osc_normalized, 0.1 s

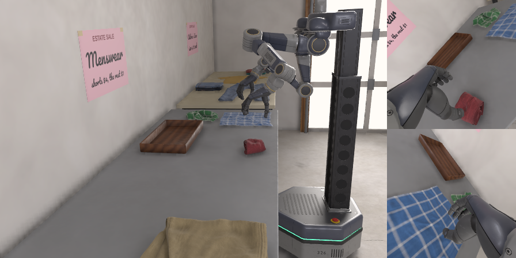R 414 -127 892, 5 3 -100, 89 45 6, 34, tips 15 22 124, 21 71 125, 4 71 125, -12 72 122, -27 74 109. L 363 395 932, 8 -3 -100, -93 35 -9, 76, tips 15 -1 124, 21 -93 126, 4 -92 125, -13 -92 122, -27 -91 109. Base. Camera 389 1973 1357, 16 -94 -30, -99 -15 -5

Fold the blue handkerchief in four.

[-0.007, -0.063, -0.006, 0.000, 0.004, -0.085, 0.29, 0.000, 0.000, 0.000, 0.000, 0.000, 0.000, 0.000, 0.000, 0.000, 0.000, 0.000, 0.000, 0.000, 0.000, 0.000, 0.000, 0.000, 0.000, 0.000, 0.000, 0.000, -0.58, 0.000, 0.000, 0.000, 0.000, 0.000, 0.000, 0.000, 0.000, 0.000, 0.000, 0.000, 0.000, 0.000, 0.000, 0.000, 0.000, 0.000, 0.000]
